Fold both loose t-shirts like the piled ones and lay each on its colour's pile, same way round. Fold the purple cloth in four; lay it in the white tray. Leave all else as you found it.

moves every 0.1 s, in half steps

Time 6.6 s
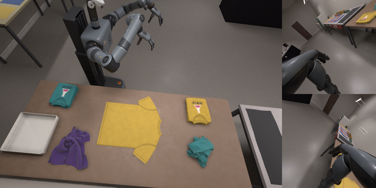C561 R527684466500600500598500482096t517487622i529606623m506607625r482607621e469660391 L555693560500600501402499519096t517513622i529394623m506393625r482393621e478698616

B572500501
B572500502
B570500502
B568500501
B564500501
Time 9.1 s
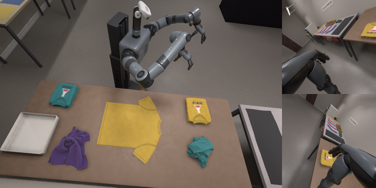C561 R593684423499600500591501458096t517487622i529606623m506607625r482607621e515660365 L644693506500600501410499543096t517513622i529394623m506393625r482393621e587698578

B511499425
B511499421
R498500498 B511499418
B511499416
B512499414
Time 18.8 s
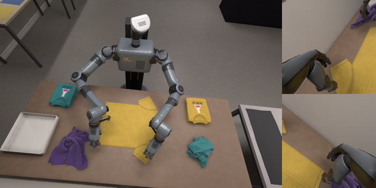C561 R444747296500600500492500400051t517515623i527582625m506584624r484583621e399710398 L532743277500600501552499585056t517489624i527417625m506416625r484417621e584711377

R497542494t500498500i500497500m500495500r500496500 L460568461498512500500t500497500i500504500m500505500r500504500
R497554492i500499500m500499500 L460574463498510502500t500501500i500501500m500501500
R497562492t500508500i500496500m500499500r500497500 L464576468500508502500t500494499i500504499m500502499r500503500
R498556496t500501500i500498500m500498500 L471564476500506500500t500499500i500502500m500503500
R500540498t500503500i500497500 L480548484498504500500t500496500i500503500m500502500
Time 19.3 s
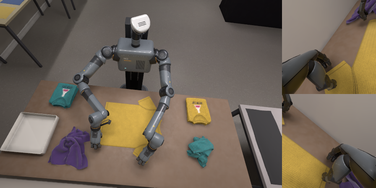C561 R444761294500600500492500400046t517517624i526578625m506581624r485579621e401716398 L523761268501600501559499581048t517485624i526421625m506421624r485422621e564711372

R498520500t500498500i500499500m500497500 L491526491t500487498i499508499m500505499
R500506500 Lt500497500i500502500m500501500
Lt500503500i500498500
hold
hold
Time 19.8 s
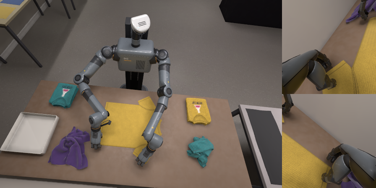C561 R444763294500600500492500400045t517516624i526577625m506579624r485579621e401717399 L522763267500600500560500580044t517483624i526423625m506422625r485422621e560710372

R500502500 L500504500
R502506500 L500506500
R502512500 L500508500
R502514500e500498500 L502512500
R500516500 L502514500
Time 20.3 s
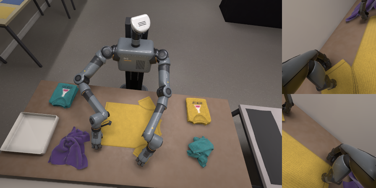C561 R444765294500600500492500400045t517516624i526577625m506579624r485579621e402717399 L522765267500600500559500580045t517484623i526422625m506422625r485422621e560710372

R500514500 L502514500
R502514500 L502510500
R502510500 L502506500
L500504500
Rt500499500
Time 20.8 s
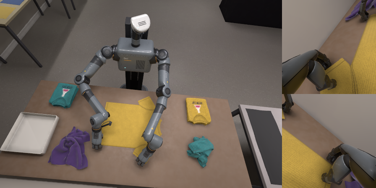C561 R444768294500600500492500400045t517516624i526577625m506579624r485579621e402718399 L523767267500600500559500580045t517484623i526422625m506422625r485422621e558710372

hold
Lt500501500
Rt500501500i500499500m500498500r500498500 Lt500499500i500502500m500501500r500502500
R500502502t500503500i500497500m500499500r501493500 L502504500t500495500r501506500
R500502504t500502500m500498500r500498500 L504504502t501488499i500506500m500503500
R500504504t500503500i500497500r500496500 Lt501479496i499510498m500506498
Rt501510499i500494499m500496500r500496500 L504504502t502474493i499514497m500509498r500503500
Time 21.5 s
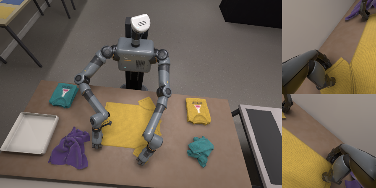C561 R444768295500600500492500400040t517519623i526574625m506576624r485574621e402718399 L523767268501600500559500580030t517474622i526429624m506426624r485427621e559711372

R500504502t500502500i500498500m500496500r500498500 Lt501481495i499511498m500508499r500505500
R500504504t500507499i500495499m500498500r500496500 L502500502t501493499m500506500r501506500
R500504504t501517496i499489498m500495499r500495500 L504500502t500502502i500501500r501506500
R500504504t502525493i499484496m500492498 L504500502t499505503i500500501r500505500
R502502504t502522493i499486496m500492498r500496500 L504500502t499507502i500498501r500502500
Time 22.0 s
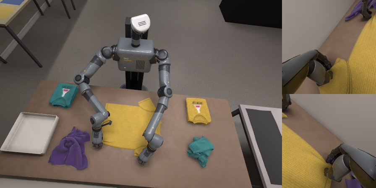C561 R444768296500600500492500400011t518537620i525561623m506569623r486567621e401718400 L524767268500600500560500580007t518460620i525438622m506435623r486435621e562713373

R502500504t501513496m500493499r500496500 L504500504t499510503i500497502m500500501r500499500
Rt501505499i500494499r500495500 Lt499511503i500496502m500499502r500497500
R500500504t501503499r500495500 L502502504t499508502i500499501m500500501r500499500
R500500504t501502500i500494499m500498500r500496500 L504502502t500501501r500504500
R500500504t500501500i500495499r500497500 L504504502t500501501i500503500m500503500r500503500
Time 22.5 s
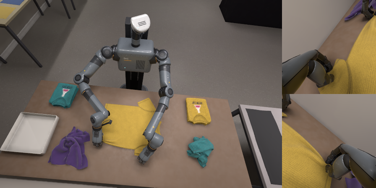C561 R444768297500600500492500400002t518542619i525558623m506563623r486561621e401719400 L524767269500600500560500580017t517469623i525435625m506434624r486435621e564714373

R502502504m500498500r500497500 L504504504t500500501m500501500r500505500
R502502504t501505499i500494499m500498500 L504504504t500494498i500505498m500503499r500504500
R500502504t501508498i499492498m500497500 L504504502t499502501i500501500m500501500r500502500
R500502504t502512496i499490497m500496499r500499500 L504504502t500493498i500505499m500503499r500503500
R500502504t502515494i499488496m500494499r500498500 L504502502t501484494i499510497m500505498
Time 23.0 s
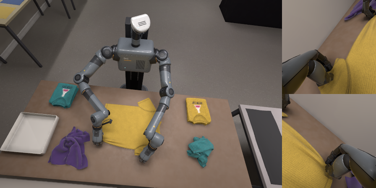C561 R444768298500600500492500400000t518542620i524557624m506561623r486558621e400719401 L525767270500600500560500580009t517464622i525439624m506437624r486440621e566715374

Rr500498500 L504502502t503477490i499514494m500508497r500503500
R500502502t501512495i499489496r500497500 Lt502482492i499511496
Rt501509497i499490497 Lt502485494
Rt501506498i499492497m500498499r500498500 Lt503487494r500501500
Rt501507498i499491497m500497499 Lt503486494i499513495m500504499r500502500
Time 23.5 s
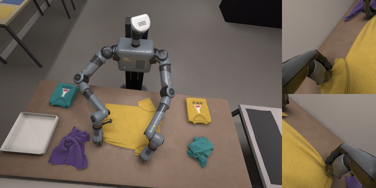C561 R444768298500600500492500400000t517542621i524557624m506558623r487554621e400719401 L525767271500600500560500580000t517455620i524443624m506443623r487444621e567715374

Rt501509497r500499500 Lr500502500
R500504502t502512496i499489496m500496499 Lt503485494m500505499
Rt503518492i499485494m500494498r500499500 L500502502t503484493i499514495r500501500
Rt503519491i499484493 Lm500505498r500501500
Rt503519491m500493497r500499500 Lt503483492i499516494m500506498r500502500
Ri499483493
Rt503520491r500499500
Lm500506498r500501500
Lt504482492i499516494
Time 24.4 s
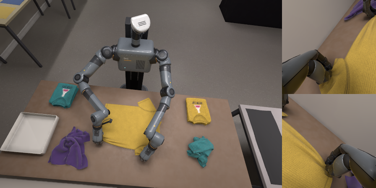C561 R445768299500600500492500400000t517544621i524557625m506557624r487552621e400719402 L525767271500600500560500580000t516456620i524443625m506443624r487448621e567715374

Rm500493497r500499500
Lm500507497r500501500
Lt504481491i499516493
Li499517493
R500502500 L502500500
R500498500498500500500 L502490502498498502500
R500492502496500502500 L502478504498494504500
R499482506494500501500 L503462510496488504500
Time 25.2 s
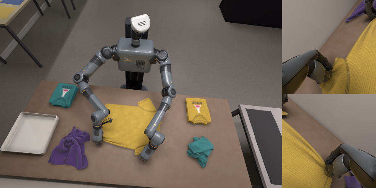C561 R444767299500600498492498400000t517544621i524557625m506557624r487551621e399719402 L525764271499600498557502582000t516456621i524444625m506444624r487448621e570716375

R499476508492500501500 L504452519492484503500
R499476508490500501500i499483493 L503454525491484505500e554512520
R501480508490500501500 L503460525491484505500
R501486510488500501500 L503466527489480505500
R501488510488500501500t503520490i499483493m500493497 L504468531489478505500
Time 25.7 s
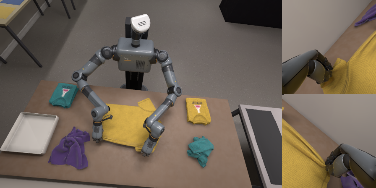C561 R444761301499599488492488401000t517544621i524556625m506557624r487551621e396719406 L526753278496599488542512590000t516456621i524444625m506444624r487448621e583720381

R501490512488500501500 L504470537489476505500
R502488514486500500500 L503472541488476503500
R500492516486500500500i499483493r500499500 L505474543488476503500
R500494516488500501500 L505476545489476505500
R500496516488500501500 L506482549490476503500
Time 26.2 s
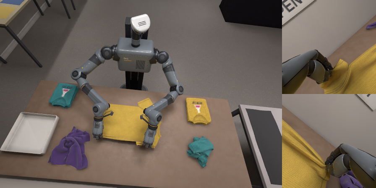C561 R445759304498597477492477403000t517544621i524556625m506557624r487551621e392720412 L527747288495597477523523595000t516456621i524444625m506444624r487448621e591728389

R502496516488500501500 L506486551490476503500
R500496514490500501500 L503490543490480503500
R501498510492498501500 L502494530494486501500e510512517
R501502506 L502498516498494500500
R502502502 L501500506500498500500
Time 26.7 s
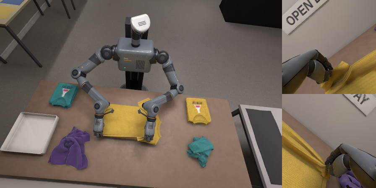C561 R445758307498595469493469405000t517544621i524556625m506557624r487550621e391722416 L528744297498595469508531595000t516456621i524444625m506444624r487448621e595732395

L500502500
hold
hold
hold
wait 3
R500500504496500500500 L501500512496498500500
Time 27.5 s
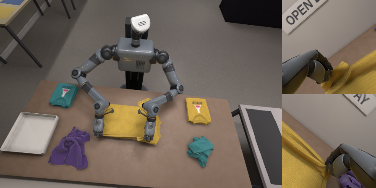C561 R445758307498595469493469405000t517544621i524556625m506557624r487550621e391722416 L528744297498595469507531595000t516456621i524444625m506444624r487448621e595732395

R501500510492500501500e495500509 L503500525492494499500
R500502516488500501500 L504502537488492501500
R500502520486500500500 L503504547484490500500
R500502520484500502500 L504508549484488500500
R502502518482500502500 L505510547484488500500
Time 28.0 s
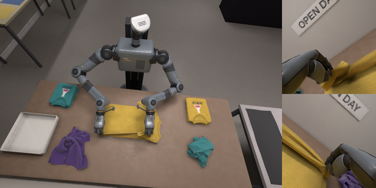C561 R445758310497591458493458409000t517544621i524556625m506557624r487550621e389724422 L528745307500591458501542591000t516455621i524444625m506444624r487448621e597738403

R502502518484500500500 L503510545484488500500e508520533
R502502518486500500500 L501512542486488500500e506518531
R500502516490500501500 L503516541490490499500e503518529
R502504514492500501500 L502522538494490499500e501516526
R500504514494500501500 L502526536494490499500
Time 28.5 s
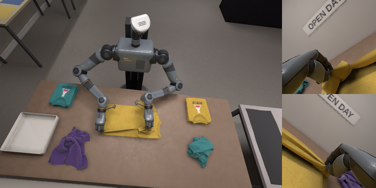C561 R446759315496585447493447415000t516544621i524555625m506557624r487550621e389728428 L529749319505585448491553585000t516455621i524444625m506444624r487448621e599743412

R500506514494500501500 L502530534494492499500
R500506514494500499500 L502536532494492499500
R503506512494500499500 L502538530494490497500
R501504508 L501532524496492498500
R499504506496500502500 L500524516498494500500
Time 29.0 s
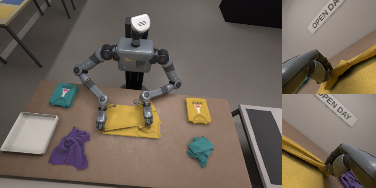C561 R446760318495582443493443418000t516544621i524555625m506557624r487550621e389730432 L530758327510582444486557581000t516455621i524444625m506444624r487448621e599748419

L501514508
hold
hold
L500500500
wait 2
R500506498510500499500 L500508496508500501500
